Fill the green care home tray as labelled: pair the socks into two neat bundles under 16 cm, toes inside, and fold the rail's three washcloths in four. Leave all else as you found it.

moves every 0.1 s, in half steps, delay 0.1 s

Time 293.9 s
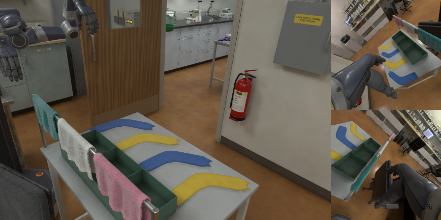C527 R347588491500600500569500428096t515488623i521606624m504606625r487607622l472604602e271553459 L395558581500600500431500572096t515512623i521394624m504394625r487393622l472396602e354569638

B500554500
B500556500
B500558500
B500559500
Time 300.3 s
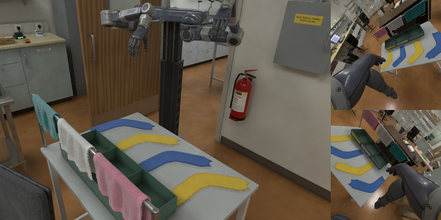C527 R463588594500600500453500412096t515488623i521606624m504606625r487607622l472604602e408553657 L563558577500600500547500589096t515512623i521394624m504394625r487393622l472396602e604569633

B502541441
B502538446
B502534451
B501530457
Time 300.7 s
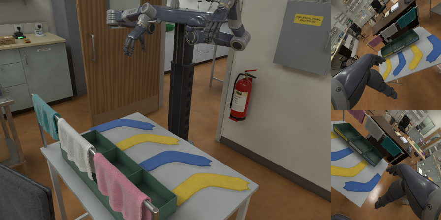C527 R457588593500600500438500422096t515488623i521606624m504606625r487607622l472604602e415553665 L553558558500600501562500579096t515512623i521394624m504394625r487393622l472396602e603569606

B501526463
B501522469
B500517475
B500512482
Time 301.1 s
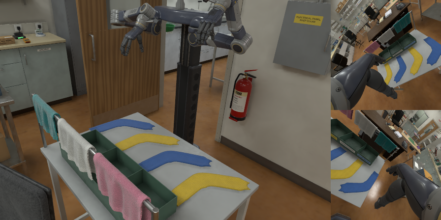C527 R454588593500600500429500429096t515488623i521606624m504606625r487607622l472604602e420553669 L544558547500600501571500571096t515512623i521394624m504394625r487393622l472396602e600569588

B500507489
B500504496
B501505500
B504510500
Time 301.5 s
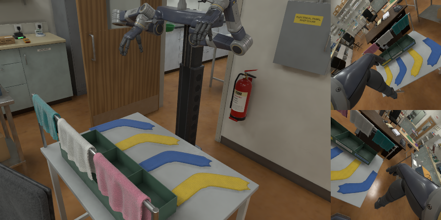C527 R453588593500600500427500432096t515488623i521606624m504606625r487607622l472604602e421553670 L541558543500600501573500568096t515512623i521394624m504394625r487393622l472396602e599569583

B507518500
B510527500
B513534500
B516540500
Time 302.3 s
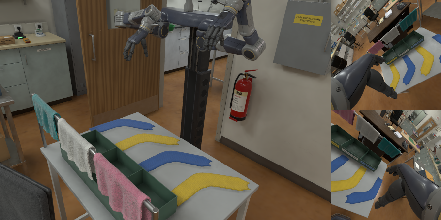C527 R464588564500600500427500432096t515488623i521606624m504606625r487607622l472604602e435553637 L553558514500600500573500568096t515512623i521394624m504394625r487393622l472396602e612569551

B522558500
B523559500
B523558500
B522557500
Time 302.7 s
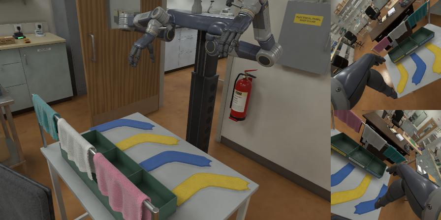C527 R473588542500600500427500432096t515488623i521606624m504606625r487607622l472604602e442553618 L562558492500600500573500568096t515512623i521394624m504394625r487393622l472396602e619569532

B521555500
B520551500
B518546500
B516541500
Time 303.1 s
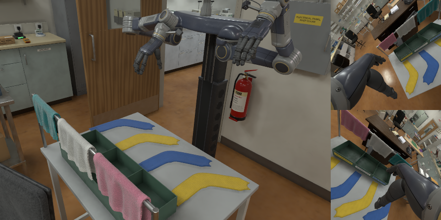C527 R483588517500600501427500432096t515488623i521606624m504606625r487607622l472604602e452553594 L571558468500600501573500568096t515512623i521394624m504394625r487393622l472396602e629569508

B514536499
B511529499
B508522500
B505514501
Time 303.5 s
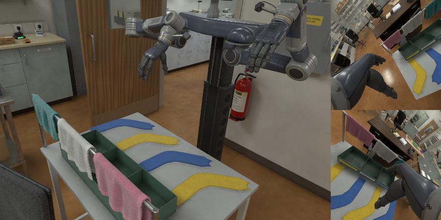C527 R489588500500600501427500432096t515488623i521606624m504606625r487607622l472604602e459553577 L578558450500600501573500568096t515512623i521394624m504394625r487393622l472396602e636569489

B502506500
hold
hold
hold
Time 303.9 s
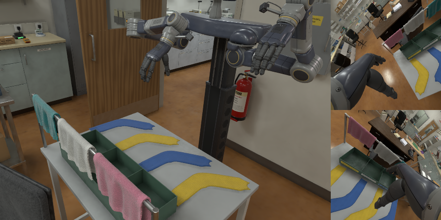C527 R491588498500600501427500432096t515488623i521606624m504606625r487607622l472604602e459553575 L579558448500600501573500568096t515512623i521394624m504394625r487393622l472396602e637569488

hold
hold
hold
hold
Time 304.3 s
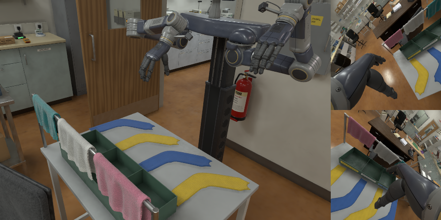C527 R490588498500600500427500432096t515488623i521606624m504606625r487607622l472604602e460553575 L579558448500600501573500568096t515512623i521394624m504394625r487393622l472396602e637569488

hold
R497498508t500502501i500498501m500498500r500498500l500498501 L496498509t500498501i500502501m500502500r500503500l500502501
R495500506t500510501i500490501m500489500r500489500l500492504 L496502509t500490501i500510501m500511500r500511500l500508504e508494509
R493500510t500511501i500489501m500488500r500488500l500492504 L492506514500502500500t500489501i500511501m500512500r500512500l500508504e512494511
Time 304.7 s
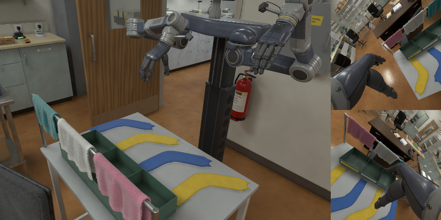C527 R490588498500600500427500432096t515488623i521605624m504606625r487606622l472604603e459553575 L579558449500600500573500568096t515512623i521395624m504394625r488394622l472396603e637569488

R488500513t500513500i500488500m500488500r500489500 L487506520500504500500t500487500i500512500m500512500r500512500e512494511
R482502517t500512500i500489500m500488500r500488500l501494503 L479510532500506500500t500488500i500511500m500512500r500512500l501506503e513496512
R476504522t500513500i500489500m500488500r500488500l501487503 L473516540499506502500t500487500i500512500m500512500r500512500l501513503e514494515
R470506527t500512500i500489500m500488500r500488500l500489502 L465520546500508500500t500488500i500511500m500512500r500512500l500511502e510502510
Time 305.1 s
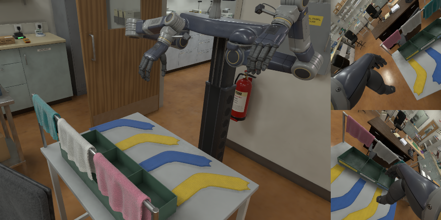C527 R488589500500600500427500432070t515504624i521589626m504590625r488591622l472595607e457554578 L576560452500600501575499566071t515496624i521411626m504410625r488410622l472405607e639567491

R464508531t500505500i500496500m500495500r500495500l500493501 L460524553500510500500t500495500i500504500m500505500r500505500l500507501
R459510534t500503500i500495500m500495500r500495500l500495500 L454528558500512500500t500497500i500504500m500505500r500504500l500505500
R457512538500502500500i500498500m500499500 L449532564500512500500m500501500
R454514538t501512498i500493499m500496499r500498500 L446536569500512500500t501488498i500508499m500504499e490516487
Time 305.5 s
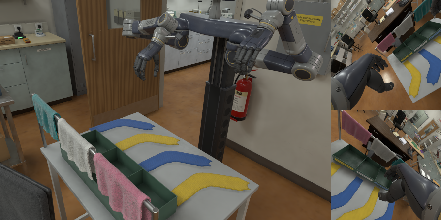C527 R480590506500600500427500432051t515514624i521580626m504580625r488580622l473583609e452555585 L567565463500600500580500560051t515486624i521420626m504420625r488420622l473417609e640569491

R453516540t500502500i500498500m500499500 L444538571500514503500t500498500i500502500m500501500e490512490
R452520541t500511498i500493499m500496499 L445540574502516501500t500489498i500506499m500504499
R450522543t499496501i500502500m500501500 L444544575500516500500t499504501i500497500m500499500
R450522540500502500500m500501500 L443544572500514500500
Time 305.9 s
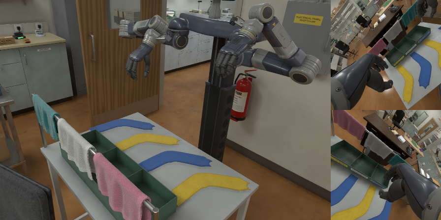C527 R470594514500600500426500433040t515521624i521574625m504576625r488578622l473580609e446559596 L555574478500600500586500552040t515479624i521426625m504424625r488422622l473420609e637572489

R451526538e483526550 L443544570500514500500m500498501
R454526538t500497500e484530551 L444546568500514500500t500503500
R457528538 L447546568502516501500
R457530538 L448546569500516503500e453496472
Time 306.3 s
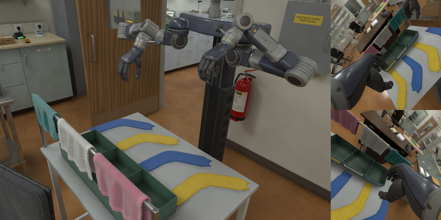C527 R459600522500600500425500433045t515517624i521577625m504577625r488578622l473580609e442564608 L542584492501600500591499542046t515483624i521423625m504422625r488422622l473420609e630572483

R456532535 L450548567499514502500e448494469
R459532534500502500500 L449548564500514500500
R458534533 L450548563500516500500e424504465
R459536532 L452550561500516500500e421506468
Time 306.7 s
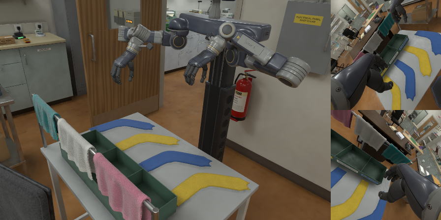C527 R449607529500600500425500434046t515516624i521577625m504577625r488578622l473580609e440569619 L531595506500600500595499531046t515484624i521423625m504422626r488422622l473420609e618571476

R462536531 L453550560500514503500e422502477
R463536532 L454550558499514502500e420496480
R464538531 L454550558500514500500
R464540528499502502500 L454552558500516500500
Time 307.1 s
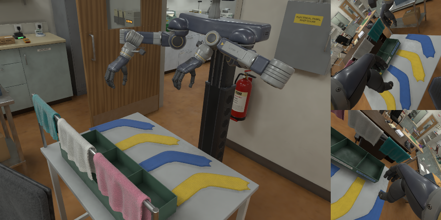C527 R440615536500600500425501434046t515516624i521577625m504577625r488578622l473580609e441575629 L520606519500600500598500520046t515484624i521423625m504422626r488422622l473420609e601571470

R464540528 L456554555500516503500
R467540528 L456554552500514503500
R468542526 L458552553500514500500e417522508
R469542524500502500500 L459552552500514500500e424524511
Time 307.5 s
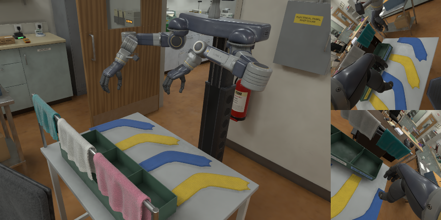C527 R432624541500600500424500435046t515516624i521577625m504577625r488578622l473580609e442580638 L509618531500600500600500509046t515484624i521423625m504422626r488422622l473420609e581575469

R469542524e510528523 L458554549499514502500e429526514
R470544523 L461556548499516502500
R473546522 L461556548500516500500
R473542522 L461554546502514501500
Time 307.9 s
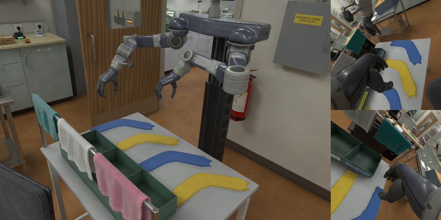C527 R424635547500600500424500435046t515516624i521577625m504577625r488578622l473580609e445587644 L499632543501600499600499496046t515484624i521423625m504422626r488422622l473420609e561582474

R474544521 L462556544500514503500
R476544519500502500500 L463556542499516502500e455530526
R476546519 L463556542500514500500e457526528
R477548518 L464556541502512501500e462532531
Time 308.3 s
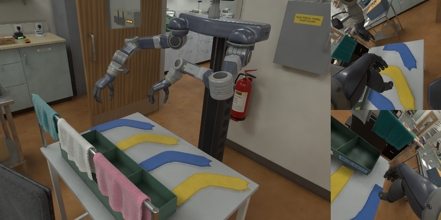C527 R419644551500600500423500436046t515516624i521577625m504577625r488578622l473580609e447590647 L491643552501600499599499486046t515484624i521423625m504422626r488422622l473420609e553588478

R478548516 L466558539502510501500e464532531
R481552516 L468558536500508503500e468534533
R482554514 L469556534499506502500e469534534
R483556512 L473556532500504500500e473532532
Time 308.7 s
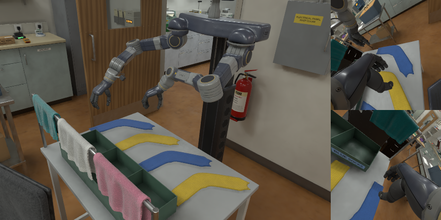C527 R413656555501600500423500436046t515516624i521577625m504577625r488578622l473580609e449596649 L482656560500600500598499478046t515484624i521423625m504422626r488422622l473420609e545595485

R484554511 L477554528502504501500e480528530
R488550509 L479548524500504503500
R491544508 L483542520500504503500
R495538506 L487536518500504500500
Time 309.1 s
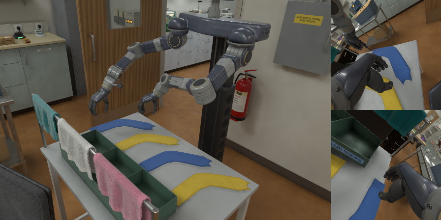C527 R409668557500600500423500436046t515516624i521577625m504577625r488578622l473580609e451601649 L476668567500600499597500475046t515484624i521423625m504422626r488422622l473420609e540601492

R495530504 L489530514
R496524502 L493522510
R498516503 L495516506502502501500
R502508501 L499508504
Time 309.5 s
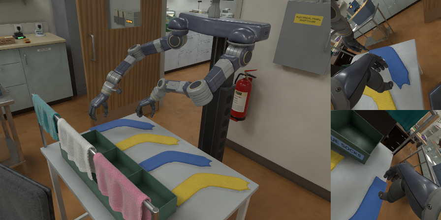C527 R407675558501600500423500436046t515516624i521577625m504577625r488578622l473580609e452604648 L473675570501600499596499473046t515484624i521423625m504422626r488422622l473420609e538605497

R502504501 L500504503
L502502501
hold
hold
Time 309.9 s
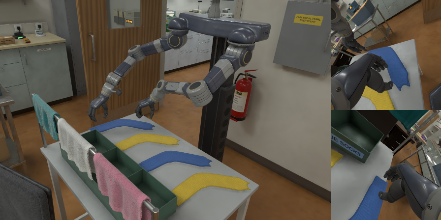C527 R407677558500600500423500436046t515516624i521577625m504577625r488578622l473580609e452604648 L473677570500600500596500472046t515484624i521423625m504422626r488422622l473420609e537606497

R503498500
hold
R506498499 L504498501
R506496499 L507498500
L506498499
L503498500
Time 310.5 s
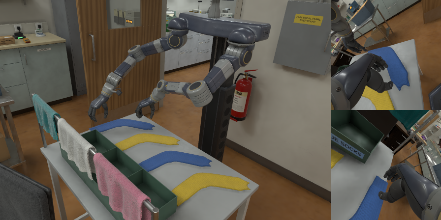C527 R407677558500600500423500436046t515516624i521577625m504577625r488578622l473580609e452604648 L473677570500600500596500472046t515484624i521423625m504422626r488422622l473420609e538606497

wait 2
R502500501 L502500501
R500504503e504510498 L502504504
R498510506 L502510507e492500507
R494516508 L501518508
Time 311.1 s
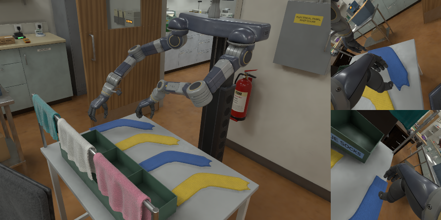C527 R407678559500600500423500436046t515516624i521577625m504577625r488578622l473580609e453606648 L473678571500600500596500472046t515484624i521423625m504422626r488422622l473420609e537606498

R493524510 L497524510
R494528508 L498528513
R495532506 L498532509
R496532505 L501534506499502502500
